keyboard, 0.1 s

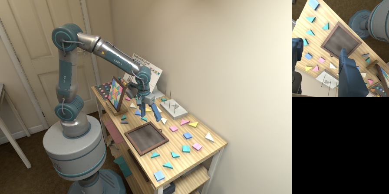R -18 608 738, 0 100 0, -82 0 58, 90. Base. Camera 840, -1 55 84, 100 1 0

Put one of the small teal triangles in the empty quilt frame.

> f8
